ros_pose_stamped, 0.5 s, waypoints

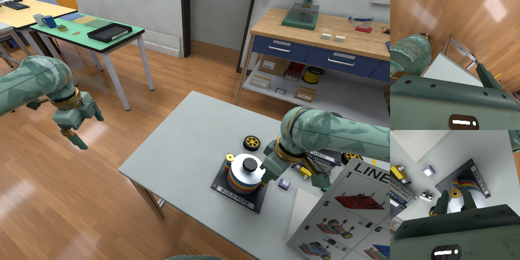R 355 -220 112, -1 0 -100, -61 79 1, 32. L 490 341 149, 1 0 -100, 100 -6 1, 110. Base. Head 0 50. Camera 144 0 568, 64 0 -77, 0 -100 0
right_pose: {position: {x: 0.3551, y: -0.2202, z: 0.1121}, orientation: {x: 0.323, y: -0.946, z: -0.002, w: 0.005}}
right_gripper: {position: 0.0324}
left_pose: {position: {x: 0.4902, y: 0.3413, z: 0.1486}, orientation: {x: 0.729, y: 0.684, z: 0.001, w: 0.003}}
left_gripper: {position: 0.1100}
base: {forward: 0.0000, left: 0.0000, turn_left: 0.000}
head: {pan: 0.002, tilt: 0.872}

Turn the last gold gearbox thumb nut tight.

right_pose: {position: {x: 0.3544, y: -0.2196, z: 0.1118}, orientation: {x: 0.183, y: -0.983, z: -0.003, w: 0.005}}
right_gripper: {position: 0.0177}
left_pose: {position: {x: 0.4903, y: 0.3406, z: 0.1489}, orientation: {x: 0.729, y: 0.685, z: 0.002, w: 0.005}}
base: {forward: -0.0001, left: -0.0001, turn_left: 0.000}
head: {pan: -0.001, tilt: 0.875}
